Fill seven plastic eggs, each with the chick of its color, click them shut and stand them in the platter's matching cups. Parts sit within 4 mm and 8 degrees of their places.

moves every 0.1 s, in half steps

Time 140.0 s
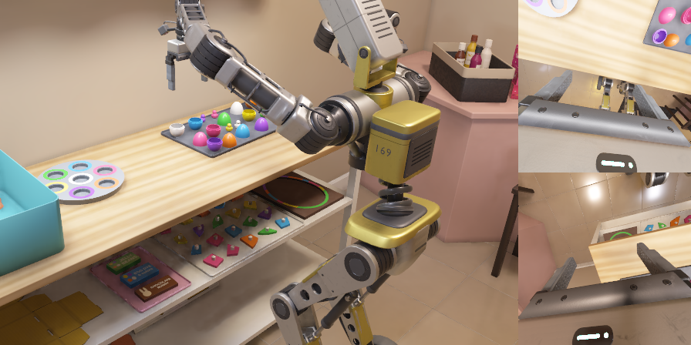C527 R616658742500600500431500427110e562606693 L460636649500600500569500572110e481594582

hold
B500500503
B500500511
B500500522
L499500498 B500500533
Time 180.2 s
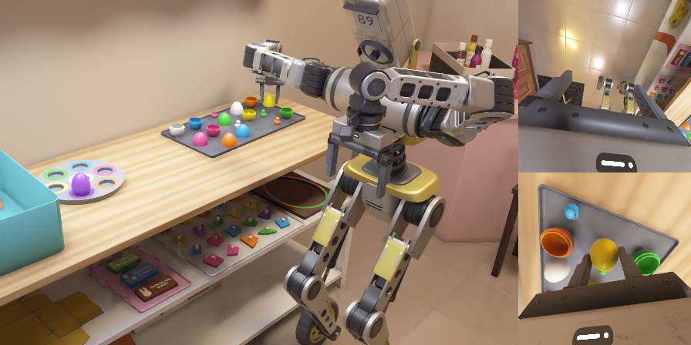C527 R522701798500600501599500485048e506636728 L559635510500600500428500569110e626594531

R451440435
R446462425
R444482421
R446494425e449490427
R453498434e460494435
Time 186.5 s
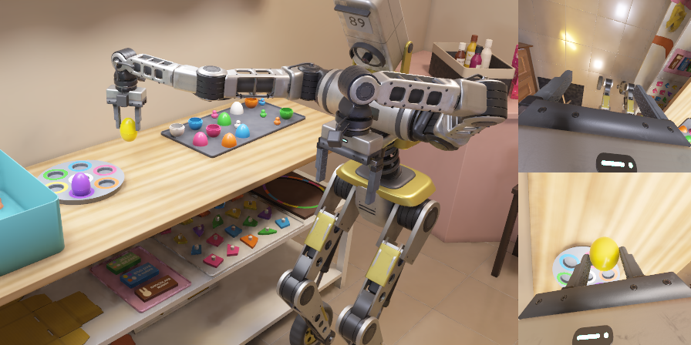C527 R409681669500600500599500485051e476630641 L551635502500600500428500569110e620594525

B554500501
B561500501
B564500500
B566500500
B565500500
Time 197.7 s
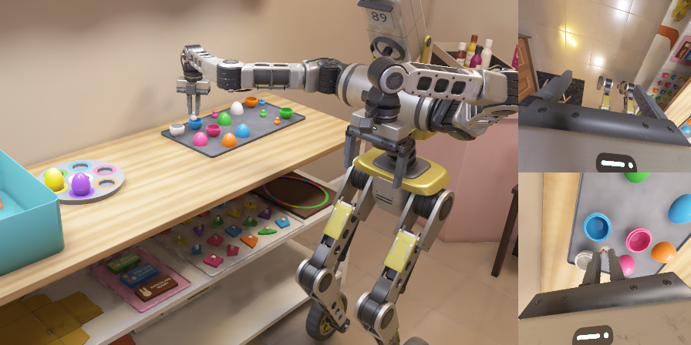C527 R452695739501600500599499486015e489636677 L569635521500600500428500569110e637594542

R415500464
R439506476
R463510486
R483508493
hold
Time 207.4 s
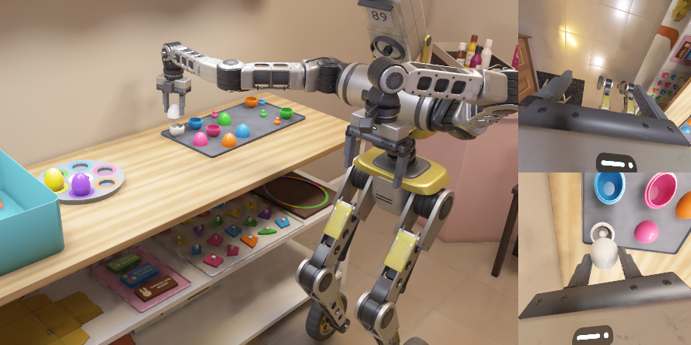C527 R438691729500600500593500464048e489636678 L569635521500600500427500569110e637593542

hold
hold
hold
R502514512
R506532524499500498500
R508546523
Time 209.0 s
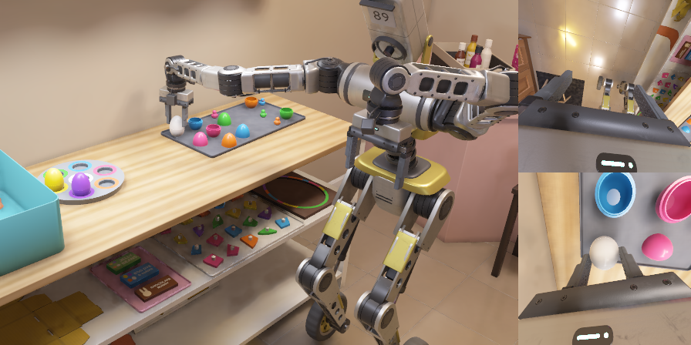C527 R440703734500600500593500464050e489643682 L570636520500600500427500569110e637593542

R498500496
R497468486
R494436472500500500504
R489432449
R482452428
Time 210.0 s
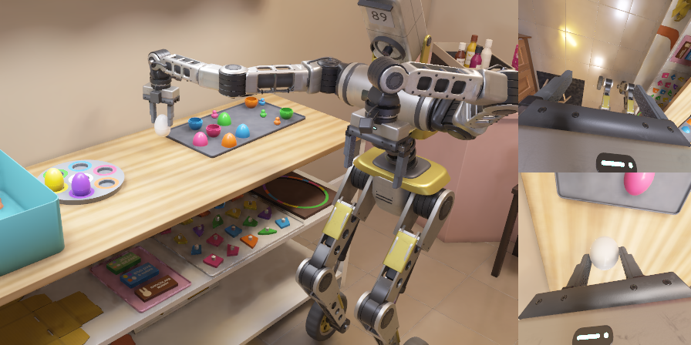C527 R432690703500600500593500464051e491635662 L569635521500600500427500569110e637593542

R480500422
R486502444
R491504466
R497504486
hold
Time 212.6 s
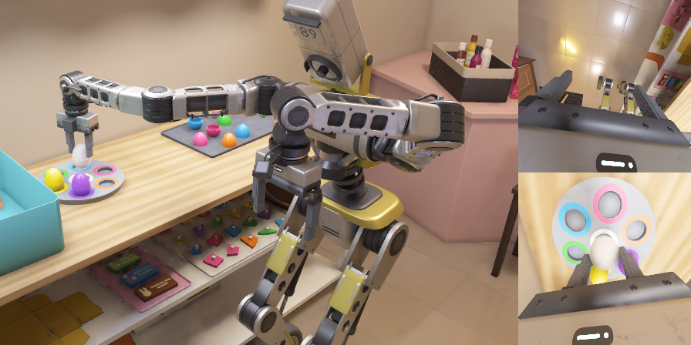C527 R381690641500600500593500464051e445635608 L521635471500600500428500569110e589593492

hold
hold
R500502500
R495512496
R493526490
R493542490
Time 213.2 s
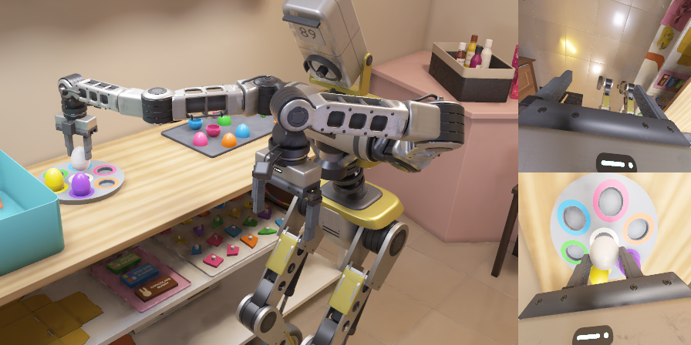C527 R380693639500600500593500464051e445637608 L521635470500600500428500569110e589593492

R493550492
R496542497
R499526498
R500514500
R500506500500500500513
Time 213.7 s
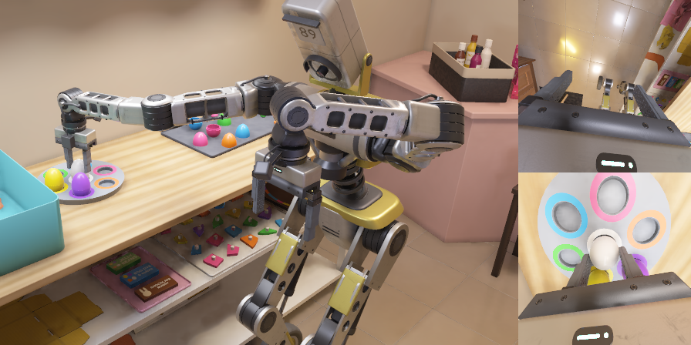C527 R379702638500600500593500464051e445641609 L521635470500600500428500569110e589593492

R500502500
hold
hold
R500498500
R500486500
R501468502
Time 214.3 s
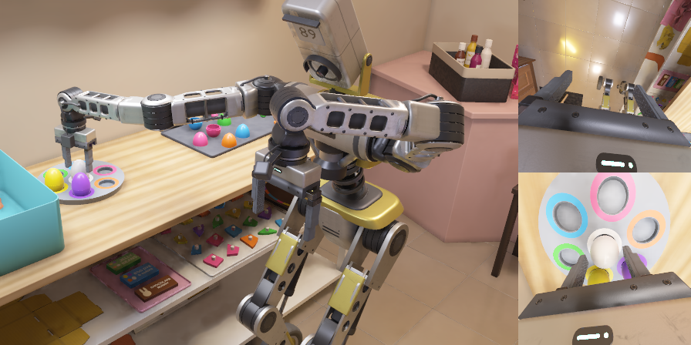C527 R379700639500600500593500464064e444641609 L521635470500600500428500569110e589593492

R505440504
R511424508
R528432519
R548452533
R565476549
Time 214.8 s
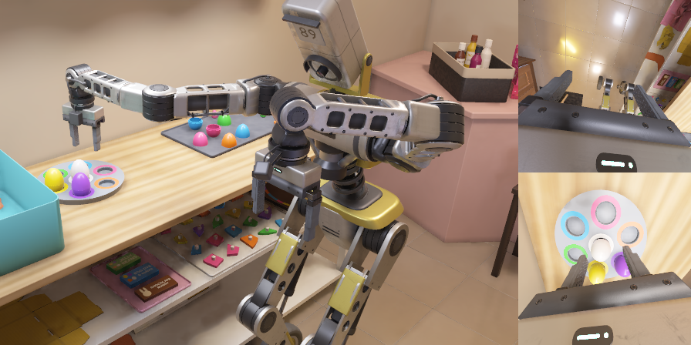C527 R385686643500600500593500464064e446633604 L521635470500600500428500569110e589593492

R579492557500500500468
R583500562
R585502561
R586502563
R586502563
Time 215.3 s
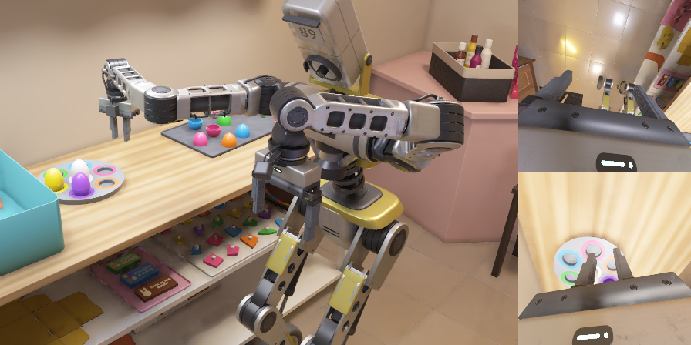C527 R407685659499600500593500464032e448632599 L521635470500600500428500569110e589593492

R587500564e492508515
R586500563
R584502563
R584504563
R586508563
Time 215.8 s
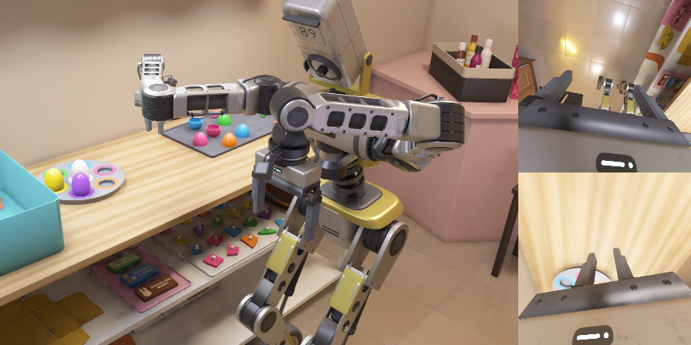C527 R432685677500600500593500464032e445633605 L521635470500600500428500569110e589593492

R585514561
R582522560
R582528560
R582532560
R579534557
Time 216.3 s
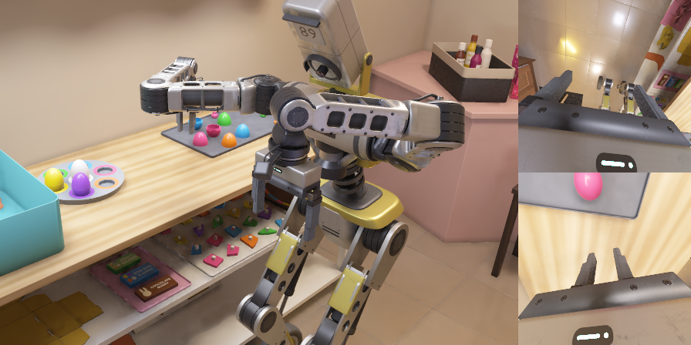C527 R455692693500600500593500464032e442634621 L521635470500600500428500569110e589593492

R574532553
R567526548e499514564
R550516537
R528510523
R514506509
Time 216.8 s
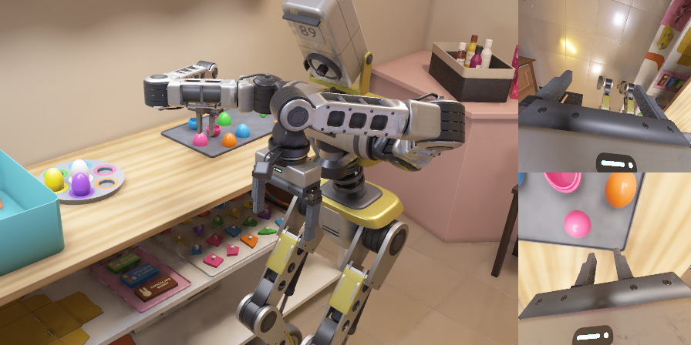C527 R468697703500600500593500464032e441637636 L521635470500600500428500569110e589593492

hold
R500498500
hold
B499500500
B494500500
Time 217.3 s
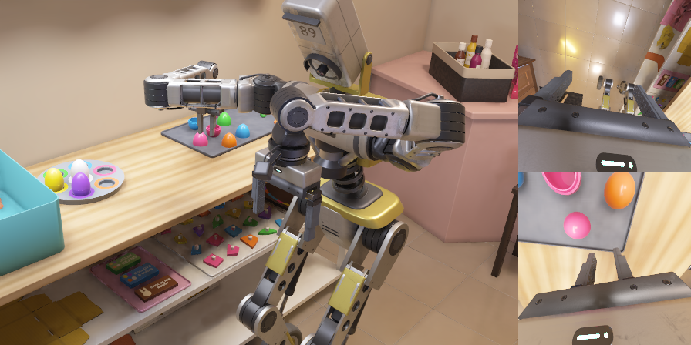C527 R468697703500600500593500464032e441637637 L521635470500600500428500569110e589593492

B485500500
B474500500
B463500500
B454500499
B446500499
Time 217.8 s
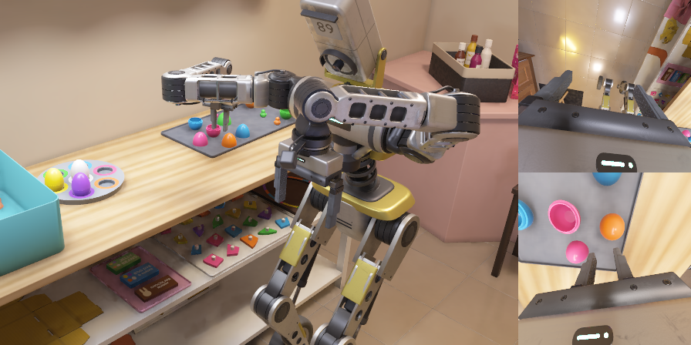C527 R481697717500600500593500464032e452637648 L533635484500600500428500569110e599593503

B440500499
B436500500
B433500500
B432500500
B433500499
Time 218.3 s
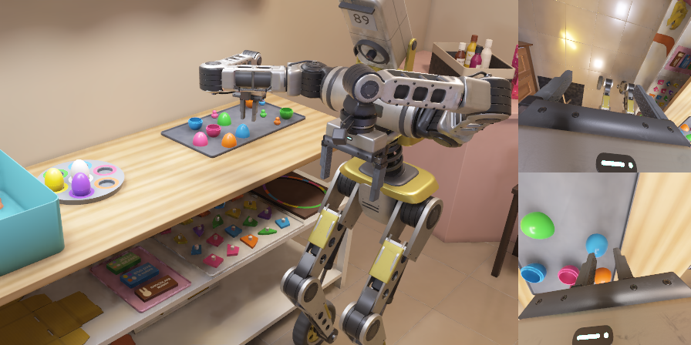C527 R503697740500600500593500464032e476637673 L555635507500600500428500569110e623593528

B436500499
B441500499
B447500500
B454500500
B462500500
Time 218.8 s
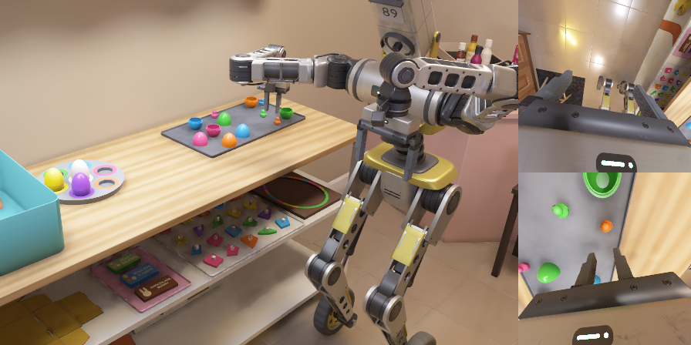C527 R526697764500600500593500464032e497637696 L578635531500600500428500569110e644593550

B473500499
B484500499
B494500500
hold
hold
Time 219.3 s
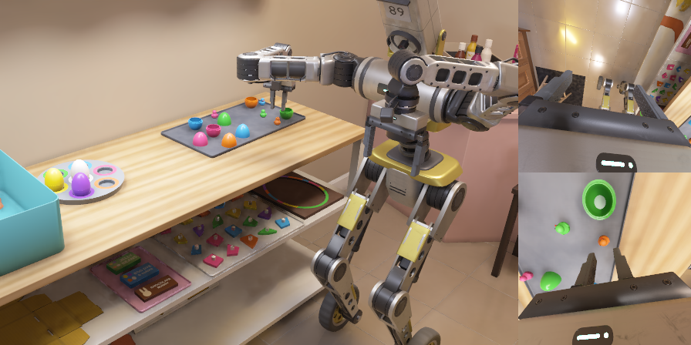C527 R530697768500600500593500463032e503637701 L582635535500600500428500570110e650593556

hold
hold
R501512506
R503526510
R503540510
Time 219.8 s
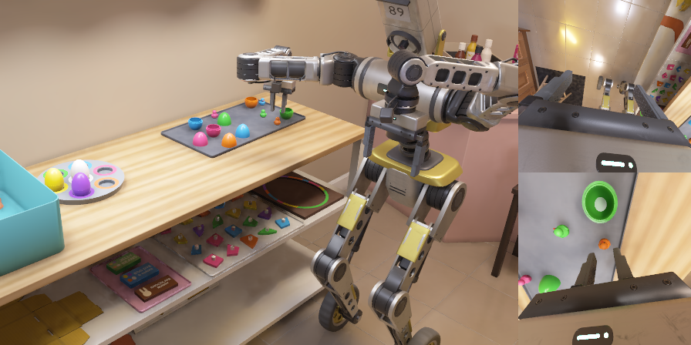C527 R531701769500600500593500463032e503637703 L582635535500600500428500570110e649593556

R501546506
R501538502
R500524500
R500512500
hold
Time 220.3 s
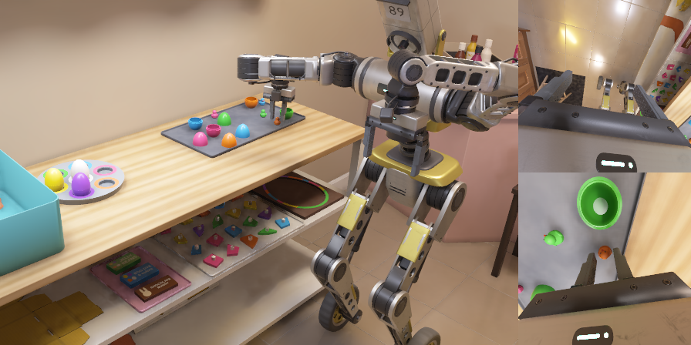C527 R531708770500600500593500463032e503638705 L582635535500600500428500570110e649593556

R500500500
R500498500500500500481
hold
hold
hold
hold
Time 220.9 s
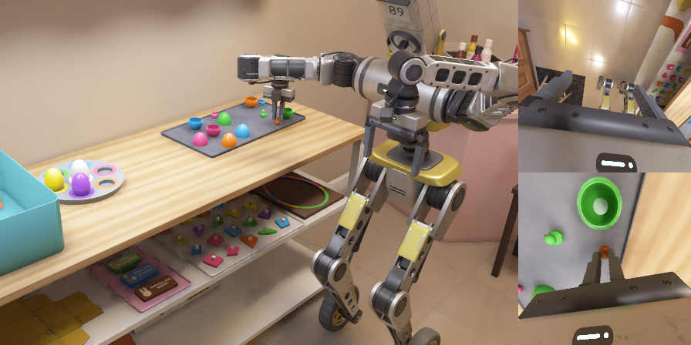C527 R531708770500600500593500463015e503638705 L582635535500600500428500570110e649593556

R497488504
R494472510
R484454525
R474442544
R463452561
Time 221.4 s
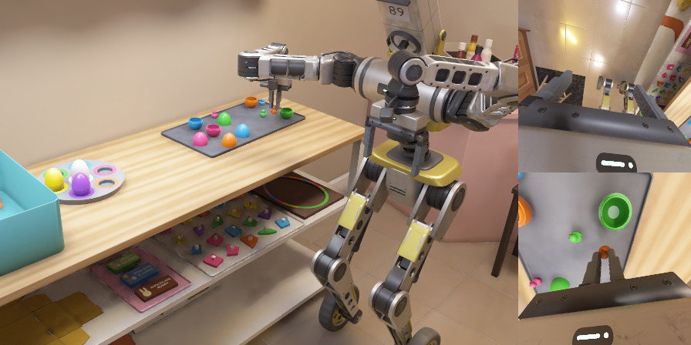C527 R527699775500600500593500464015e504637707 L582635535500600500428500570110e649593556

R456472574
R451490581
R450498584
R448500585
R449502582
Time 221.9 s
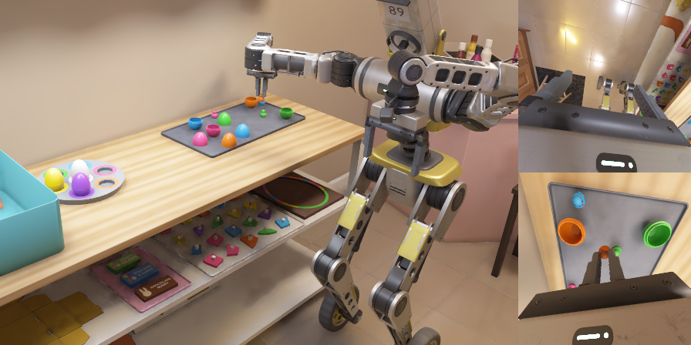C527 R514695796501600499593499464015e509635725 L582635535500600500428500570110e649593556

R452502576
R460502565
R473506547
R481508528
R489506513
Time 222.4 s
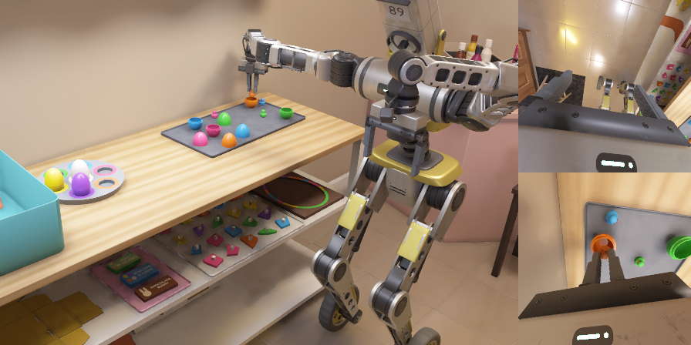C527 R505697811500600500593500464015e518635740 L582635535500600500428500570110e649593556

R496502505
hold
hold
R499514498
R501526497
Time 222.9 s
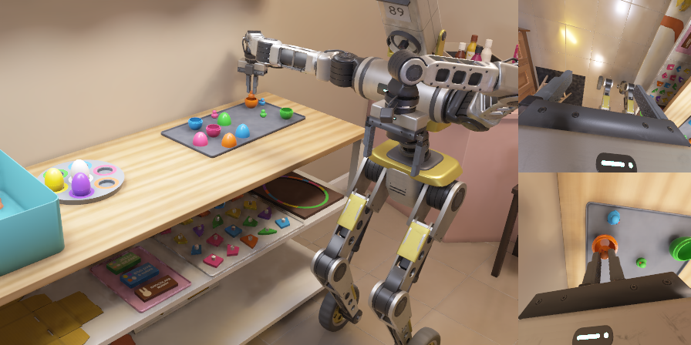C527 R505698811500600500593500464015e518635741 L582635535500600500428500570110e649593556

R501532497
R500532500
R500528500
R500520500500500500503
R500510500
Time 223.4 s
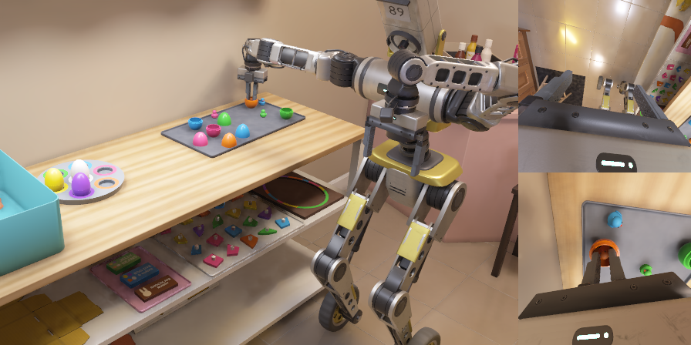C527 R505705811500600500593500463017e519635742 L582635535500600500428500570110e650593556

hold
R500502500
R500502500500500500497
hold
hold
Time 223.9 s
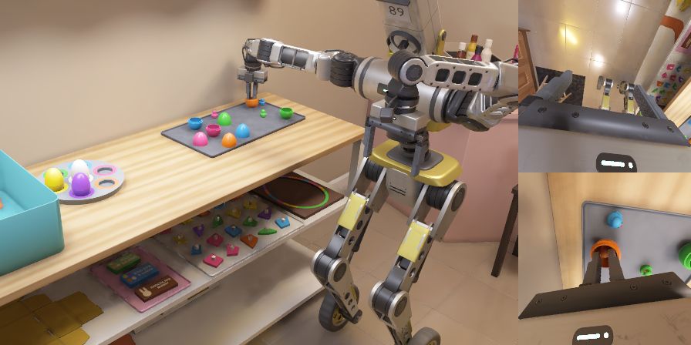C527 R505706811500600500593500463014e519635742 L582635535500600500428500570110e649593556

hold
hold
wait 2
R500492500
R500482500
R500474500
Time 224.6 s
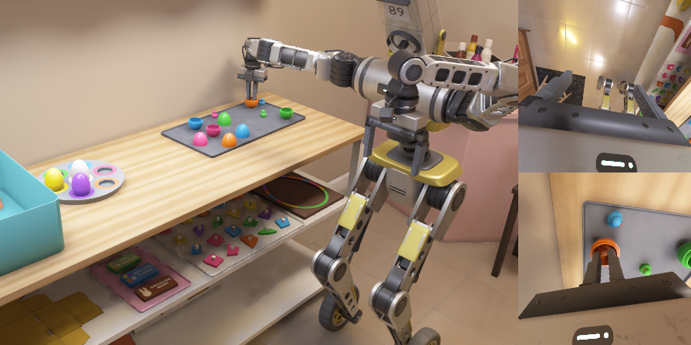C527 R505704811500600500593500464014e519635742 L582635535500600500428500570110e650593556

R500472500
R500480500
hold
hold
hold
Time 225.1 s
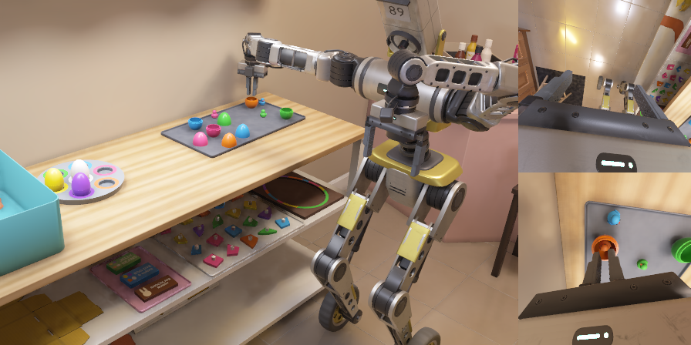C527 R505700811500600500593500464014e518635741 L582635535500600500428500570110e650593556

R499486489
R495472473502500499540
R489472447502500499540e459512438
R485480426500500500540e454512420
R483490409500500500521
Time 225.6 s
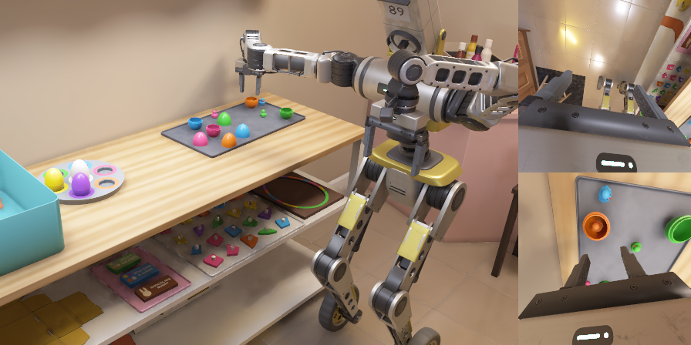C527 R503694798500600501593500463068e511636729 L582635535500600500428500570110e650593556

R481496399
R480498395
R480500395
R480500395
R481500394
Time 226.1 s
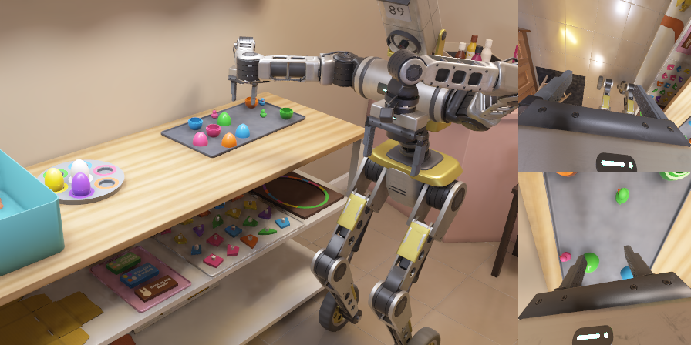C527 R497694770500600501593501463068e503636701 L582635535500600500428500570110e650593556

R481500394
R480500395e508502402
R480500395e516502403
R480500395e523502404
R480500395
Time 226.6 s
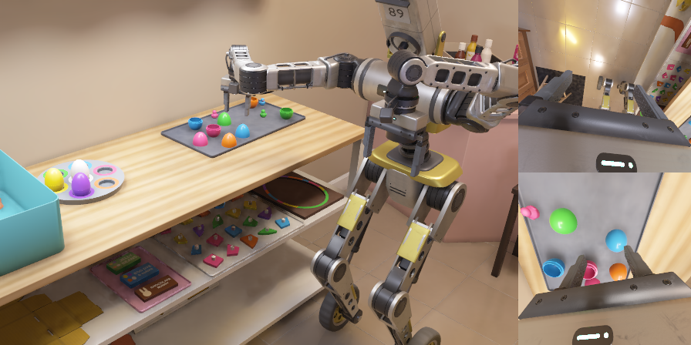C527 R492694742500600501593500463068e506636673 L582635535500600500428500570110e649594556

R481504397
R483512405
R484518416
R488516440
R493510463
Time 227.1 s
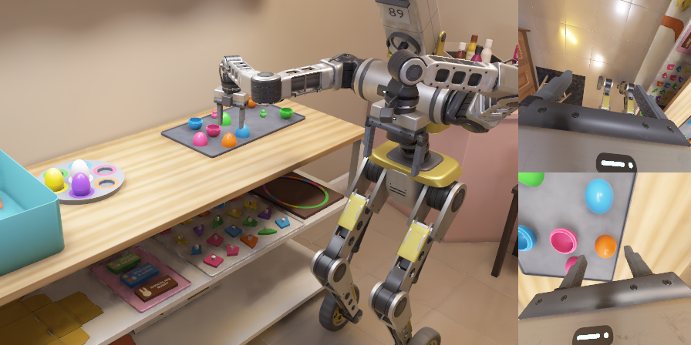C527 R488697721500600501593500463068e515637654 L582635535500600500428500570110e649594556

R498504483
hold
hold
R496514500497500499500
R494532501
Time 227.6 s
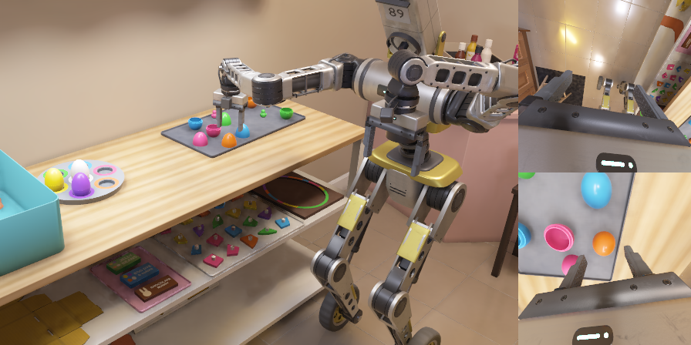C527 R487699719501600500593499463068e516637653 L582635535500600500428500570110e649594556

R496550500498500501500
R500560500
R500550500
R500530500
R500514500
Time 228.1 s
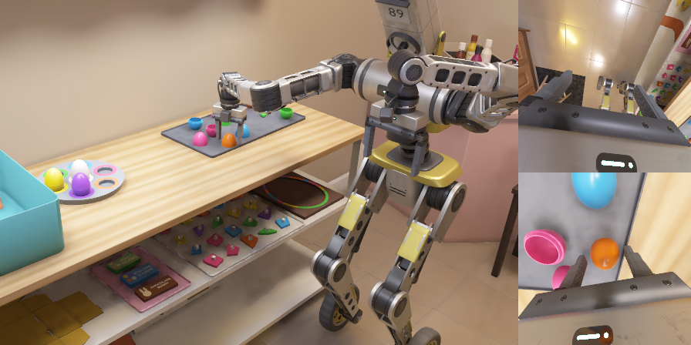C527 R487710719500600499593500463068e515643654 L582635535500600500428500570110e649594556

hold
R500500500
R500498500500500500477
hold
hold
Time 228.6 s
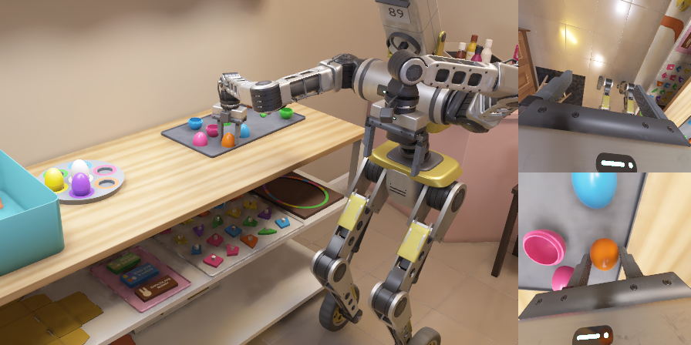C527 R487711719500600499593500463050e515643654 L582635535500600500428500570110e649594556

hold
R500498500
R501484506
R503466514
R507442535
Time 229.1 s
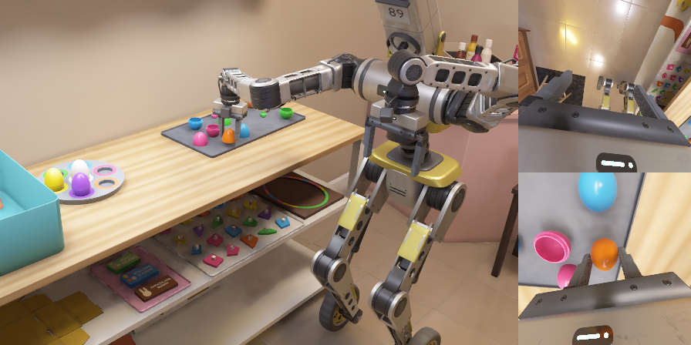C527 R487706721500600499593500463047e515642655 L582635535500600500428500570110e649594556

R511424553
R513422570
R515432583
R516452593
R519472601
